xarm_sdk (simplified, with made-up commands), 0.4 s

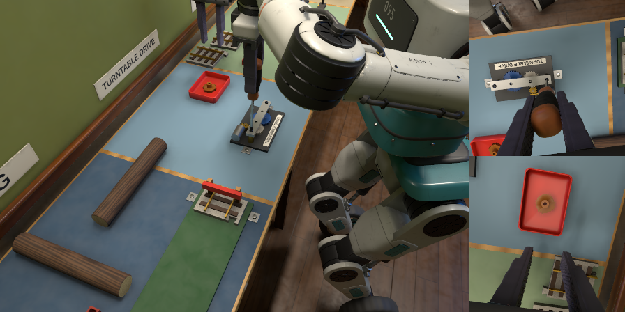R 499 -320 930, 0 0 -100, 92 -39 0, 40. L 399 -12 992, 1 0 -100, 38 93 0, 29. Base. Camera 450 640 1455, -1 -68 -73, -100 3 -2
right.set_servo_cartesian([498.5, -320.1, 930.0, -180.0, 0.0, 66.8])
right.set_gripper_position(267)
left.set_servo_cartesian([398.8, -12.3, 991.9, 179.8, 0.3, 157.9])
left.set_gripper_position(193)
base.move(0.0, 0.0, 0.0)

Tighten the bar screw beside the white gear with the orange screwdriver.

right.set_servo_cartesian([498.9, -320.0, 929.8, -179.9, 0.1, 66.8])
left.set_servo_cartesian([399.3, -11.8, 999.6, 179.9, 0.3, 165.6])
left.set_gripper_position(0)
base.move(0.1, 0.1, 0.0)
